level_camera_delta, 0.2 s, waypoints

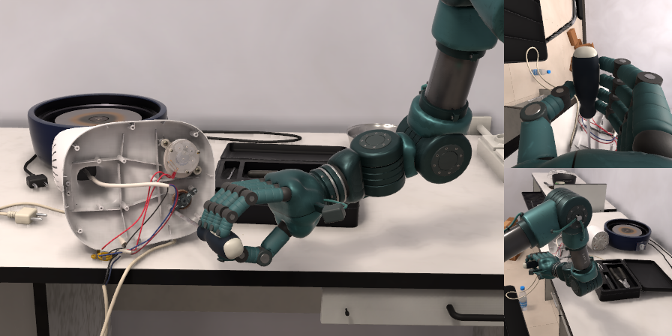R -29 426 953, -86 28 -42, -32 -95 2, 24, tips 0 -24 145, 35 19 146, 12 20 146, -12 18 146, -35 16 146. Camera 510, 1 33 94, 100 -2 0

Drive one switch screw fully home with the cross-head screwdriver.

R500500501497501507485t500528489i500488496m500486494r500488495l500491497
